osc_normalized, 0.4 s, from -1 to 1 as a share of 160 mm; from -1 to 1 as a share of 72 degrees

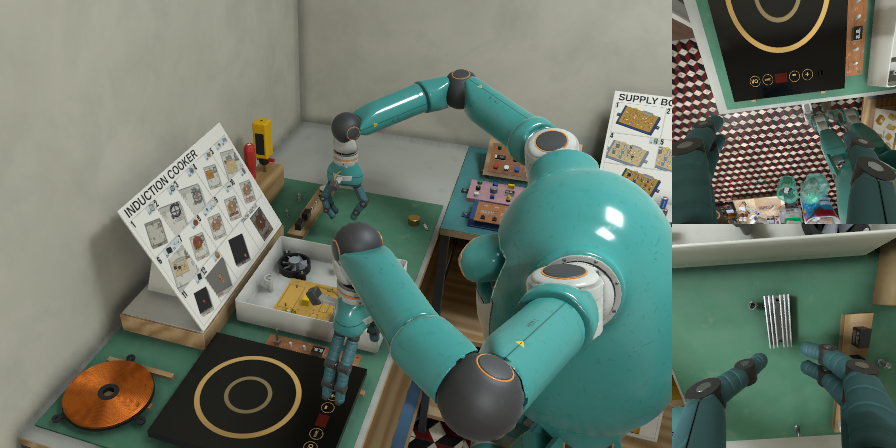R 499 -317 90, 2 1 -100, 99 -10 1, 36, tips 0 -27 145, 12 26 147, -12 26 146. L 345 289 198, 0 -1 -100, -26 -96 1, 126, tips 0 75 145, 12 -74 147, -12 -74 147. Base. Camera 205 1040 976, 19 -81 -55, -97 -23 1

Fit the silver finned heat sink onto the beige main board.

[-0.016, -0.016, -0.123, 0.000, 0.000, 0.000, 0.43, 0.000, 0.000, 0.000, 0.000, 0.000, 0.000, 0.000, 0.000, 0.000, 0.000, 0.000, 0.000, 0.000, 0.000, 0.000, -1.00, 0.000, 0.000, 0.000, 0.000, 0.000, 0.000, 0.000, 0.000, 0.000, 0.000, 0.000, 0.000]
